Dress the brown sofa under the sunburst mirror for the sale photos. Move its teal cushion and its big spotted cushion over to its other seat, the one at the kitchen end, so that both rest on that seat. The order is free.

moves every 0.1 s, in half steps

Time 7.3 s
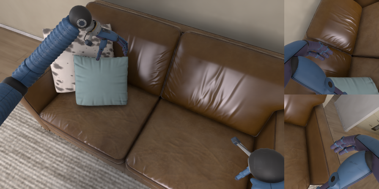C552 R605672300500600500594500534116t515473639i523611642m506611642r489611637e558635170 L467655431500600500406500466116t515527639i523389642m506389642r489389637e353677393

R499500498 L499500498
Lt500501499i500498499
R499500498 Lt500507496i500491495m500495497r500498499
Lt500515491i500487491m500489493r500490495
Lt500518488i500486489m500486490r500487491
Lt500515487i500485488m500485489r500485489
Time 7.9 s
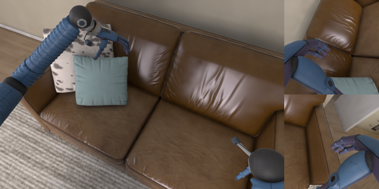C552 R605672300500600500594500534116t515473639i523611642m506611642r489611637e558635170 L467655431500600500406500466116t515541630i523376633m506379635r489380632e353677393

Li500489492m500489492r500485488
Lm500491493
hold
Lm500499500r500500501
R499498489 L496502502500496500500t500498503i500504503m500505505r500505504
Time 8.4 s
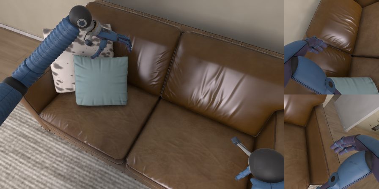C552 R605672300500600500594500534116t515473639i523611642m506611642r489611637e558635170 L467655431500600500406500466116t515549622i523366625m506366625r489365621e353677393

R503494477 L493506510499490503500t500495506i500507506m500509508r500508507
R506492469 L489512520495482504500t500492508i500510508m500511508r500510508
R504492465 L487516530492476506500t500490508i500511508m500511507r500511508
R504492465 L484522538493472508500t500491506i500511508m500511507r500511507
R506492464 L484522542493468510500t500493504i500511507m500511506r500511506
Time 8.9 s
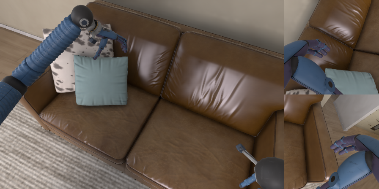C552 R607670293500600500594500534116t515473639i523611642m506611642r489611637e558634163 L464659437496600494414494450116t515537633i523380637m506381637r489380633e352676393

R506492464 L482522543492466510500t500494504i500511506m500511505r500510505
R504492465 L482522543491466509500t500494503i500505503m500504502r500505503
R505492467 L482524543491466509500t500496502i500505501m500503501r500504501
R506492464 L480524544493468510500t500496502i500504500m500502500r500503500
R506490464 L480522544493468510500t500496502
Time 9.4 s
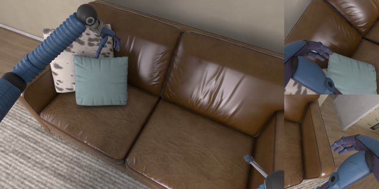C552 R608668284500600500594500534116t515473639i523611642m506611642r489611637e558633155 L460665449491598483434481427116t515529638i523392642m506391642r490391637e353672395

R506490464 L480524544492466510500t500496502
R506492464 L482526543491466509500t500498500i500501500m500501500
R504492465 L480526544493468508500t500493502i500505501m500503500
R504492465 L480526544493468510500t500499500i500499500m500500501
R505490467 L480528547493466510500t500495502i500504500m500505500r500506500
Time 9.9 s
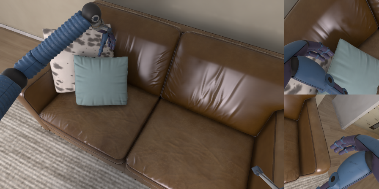C552 R610665275500600500594500534116t515473639i523611642m506611642r489611637e557632147 L455672461489595472461470413113t515522640i523395643m506394642r490392637e354668398

R506492464 L480532547492466510500t500500501i500499500m500501500r500502500e503456521
R506492464 L480534547491468509500t500501500i500498500m500498500r500499500e494440525
R504490465 L477534550493468508500m500496500e502448523
R506492464 L475540551493468508500r500498500
R507492466 L477542550493468510500
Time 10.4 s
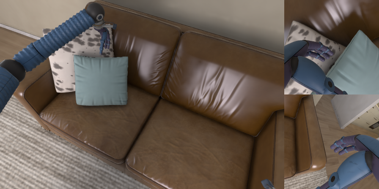C552 R611663266500600500594500534116t515473639i523611642m506611642r489611637e555631139 L449681474492592461491460409116t515523640i523393642m506393642r490392637e355659402

R507492466 L477544550493470510500t500501500
R506492464 L481540544494474507500
R504492465 L484534532495482504500
R504490465 L489522518499490503500
R505492467
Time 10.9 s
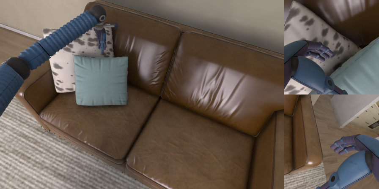C552 R613660258500600500594500534116t515473639i523611642m506611642r489611637e554629132 L445691484495589454512455412116t515524640i523393642m506393642r490392637e360658404

R504494476
R500498487
hold
hold
hold
hold
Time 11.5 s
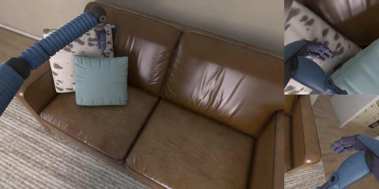C552 R614660255500600500594500534116t515473639i523611642m506611642r489611637e553629130 L445691484495589455512455411116t515524640i523393642m506393642r490392637e360658404

hold
L498498496
R498502496 L498498495
hold
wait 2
L499514492
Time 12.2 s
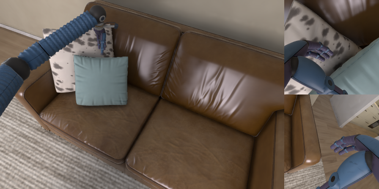C552 R613660255500600500594500534116t515473639i523611642m506611642r489611637e553629129 L445691484495589455512455411116t515524640i523393642m506393642r490392637e360658404

L500528485
L500544476499500498500
L502550471498502496500
L501556469
L500552471
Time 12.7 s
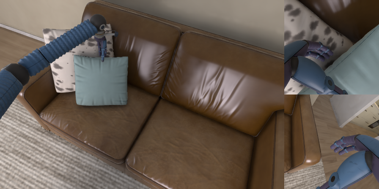C552 R613660255500600500594500534116t515473639i523611642m506611642r489611637e553629129 L445702478496589454511455412116t515524640i523393642m506393642r490392637e357665400

L499550470
L498544472
L499538474
L498530481
L499516487
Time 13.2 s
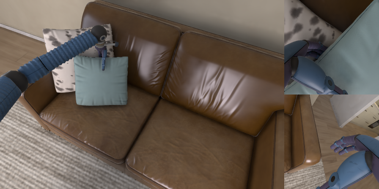C552 R613660255500600500594500534116t515473639i523611642m506611642r489611637e553629129 L445713472496589454511455412116t515524640i523393642m506393642r490392637e354672396

hold
hold
L499502498
hold
L499502498499502498500t500494501i500504500m500504500r500503500
Lt500493501i500506500m500505500r500505500
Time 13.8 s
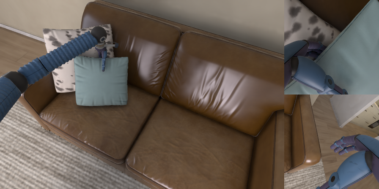C552 R613660255500600500594500534116t515473639i523611642m506611642r489611637e553629130 L445714471496589454510455411113t515522640i523393642m506394642r490394637e354673396

Lt500494501i500506500m500505500r500505500
L498500496t500493501i500507501m500505500r500505500
Lt500494503i500507501m500505500r500505500
Lt500491501m500505500r500505500
Lt500490500i500506500m500505500r500505500
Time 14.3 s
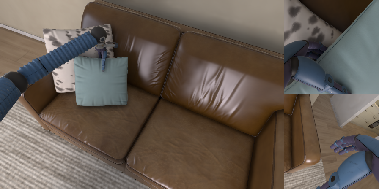C552 R613660255500600500594500534116t515473639i523611642m506611642r489611637e553629129 L445714471496589454510455411101t515513643i523397642m506398642r490402637e354673396

Lt500495499i500501500m500505500r500505500
Lt500501500
Lt500497501i500505501m500502500r500502500
Lt500483502i500512501m500505500
Lt501470502i499518501m500509500
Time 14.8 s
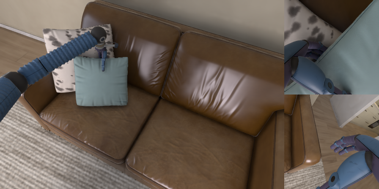C552 R613660255500600500594500534116t515473639i523611642m506611642r489611637e553629129 L445714471496589454510455411098t515512642i523398642m506399642r490403637e354673396

L499492494t501467501i499521501m500510500
L501480488503500501500t501469501
L501462482510500502500
L502444475514500502500e483478506
L504428470516500501500e482472508
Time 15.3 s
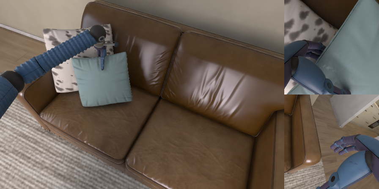C552 R613660255500600500594500534116t515473639i523611642m506611642r489611637e553629129 L446705468495592462510462408091t514506643i523399642m506401642r490404637e351671396

L504418465516500501500e484472509
L504420465516500501500e486474508
L503430468514500502500e491474509
R499500498e502502510 L502444475512500503500
L501458482508500503500t502474500
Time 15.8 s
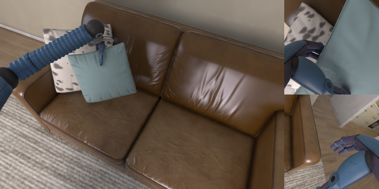C552 R613659255500600500594500534116t515473639i523611642m506611642r489611637e553629130 L446688461493597476511476403089t514505643i523399642m506402642r490404637e346666396

L500474487504500500500
hold
hold
hold
hold
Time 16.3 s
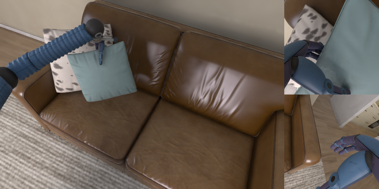C552 R613660255500600500594500534116t515473639i523611642m506611642r489611637e553630130 L447686460494597477511478403089t514504643i523399642m506402642r490404637e345666396

hold
hold
hold
hold
hold
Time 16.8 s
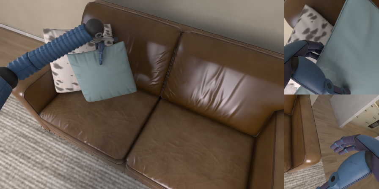C552 R613660255500600500594500534116t515473639i523611642m506611642r489611637e553630130 L447686460493597477511478403089t514504643i523399642m506402642r490404637e345666396

hold
L516496486498496501500e506466517
L534496473498492501500e508436532
L555494457498486501500e520422539
L568498447498482501500e540434539
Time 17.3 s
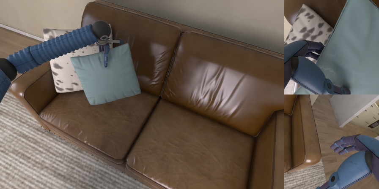C552 R613660255500600500594500534116t515473639i523611642m506611642r489611637e553630130 L456685454494597476518477404089t514504643i523399642m506402642r490404637e347657401

L568494447500482500500e545434537
L558496454498484501500e544434533
L552496459498486501500e547456525
L552498459498484501500
L558498454498484501500
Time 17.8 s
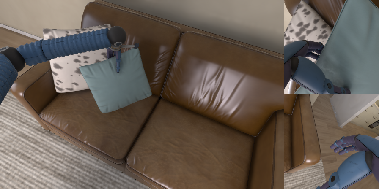C552 R613660255500600500594500534116t515473639i523611642m506611642r489611637e553630130 L471685442496597475533477408088t514504643i523399642m506402642r490404637e359646408

L564496451497484499500e580548501
L560494453500486500500e570508510
L553494458500488500500e558474516
L548496461498488501500e552460518
L547496463497486499500e551458516
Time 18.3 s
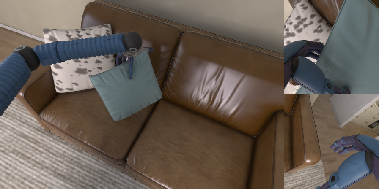C552 R614659255500600500594500534116t515473639i523611642m506611642r489611637e553630130 L487685431498597474545477413088t514504643i523399642m506402642r490404637e374647410

L549498462497488499500e557464514
L551496462498488501500e558466511
L550498460498488501500e560466510
L553496458498488501500e565466508
L560496453498486501500e571468505
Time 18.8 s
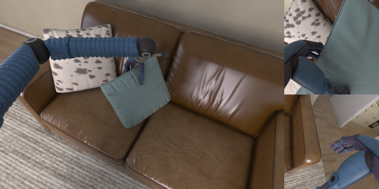C552 R614660255500600500594500534116t515473639i523611642m506611642r489611637e553630130 L501685421500596473555477419088t514504643i523399642m506402642r490404637e388638413

L566496448497486499500e578470502
L575500442497484499500e587472498
L583500436498482501500e598474493
L588500433498482501500e604476488
L588502433496484500500e606482482
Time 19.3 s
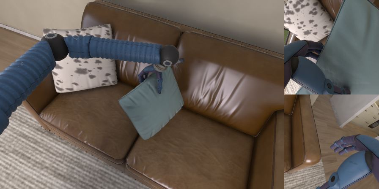C552 R614660255500600500594500534116t515473639i523611642m506611642r489611637e553630130 L522685405504596472567477429088t514504643i523399642m506402642r490404637e411631412

L588502433496486500500e604488477
L588502433496486500500e604490472
L588504432496486500500e605474470
L588506432496486500500e601456467
L588504433497488499500e603444462
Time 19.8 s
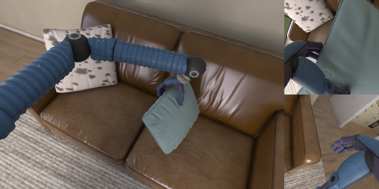C552 R614660255500600500594500534116t515473639i523611642m506611642r489611637e553630130 L546687387506595469576475440088t514504643i523399642m506402642r490404637e436625405

L587504434497488499500e603440455
L587506434495488498500e600446450
L587506434495490498500e600470444
L587508434495490498500e595496439
L587510434495490498500e597510434
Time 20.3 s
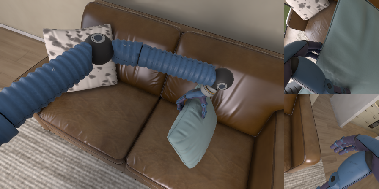C552 R614660255500600500594500534116t515473639i523611642m506611642r489611637e553630130 L570689370510594466581473449088t514504643i523399642m506402642r490404637e461616392

L587508434495490498500
L587510434495492498500
L586514437494492496500
L584522438495492494500
L580532444494492492500e576522415
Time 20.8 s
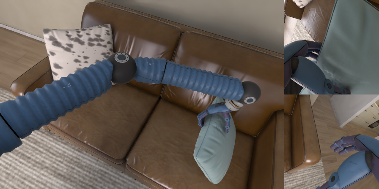C552 R614660255500600500594500534116t515473639i523611642m506611642r489611637e553630130 L594694353514591462584469456088t514504643i523399642m506402642r490404637e483621373

L575540448493494490500e567524417
L570550457492496488500e558530419
L562562463491498484500e550538427
L554572469491498480500
L545574477489500476500
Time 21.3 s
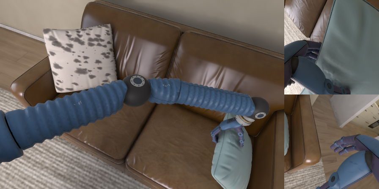C552 R614660254500600500594500534116t515473639i523611642m506611642r489611637e553630130 L612709342526586456581456462088t514504643i523399642m506402642r490404637e496630355

L520580491488500473500
L497580503485500467500
L471574518483500464500
L455568522483500464500
L451572522482500464500
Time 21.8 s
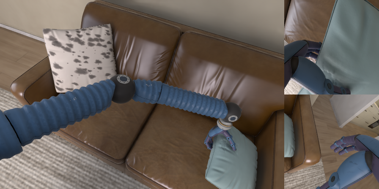C552 R613659254500600500594500534116t515473639i523611642m506611642r489611637e553630130 L609727344548569445565431469088t514504643i523399642m506403642r490404637e482645368

R500502500 L452572520482500464500
L452572520482500466500
L455564518484500470500
L465550514487500475500
L476536509491500484500
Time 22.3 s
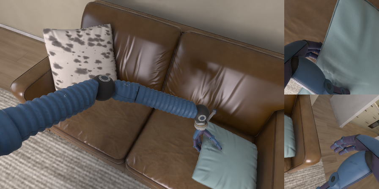C552 R614660255500600500594500534116t515473639i523611642m506611642r489611637e553630130 L600741348563545437544412481088t513504643i523400642m506403642r490404637e460660382

R499500498 L486522504497500493500
hold
hold
hold
L494504501t503482502i499515500m500503500r500497500
R499502498 L492504501t502505501i499498498m500490497r500486497
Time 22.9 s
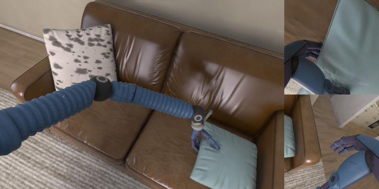C552 R614660255500600500594500534116t515473639i523611642m506611642r489611637e553630130 L599742349565543437541411482089t513505643i523400642m506403642r490404637e457663383

L491504504t503525495i500480493m500476493r500476494
L491502504t503531488i500476491r500474491
R497500499 L489500505t502527488i500479492m500483494r500483493
L486498508t500516490i500491495m500491496
L475496518t499506496i500497499e485486516
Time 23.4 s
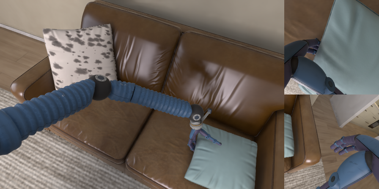C552 R614660255500600500594500534116t515473639i523611642m506611642r489611637e553630130 L597743351564544437542411481116t516540631i523374632m506376633r489374628e455663385

L460490529
L438480548
L418478561
L407468575503504501500e416466558
L402460580505506502500e416456556
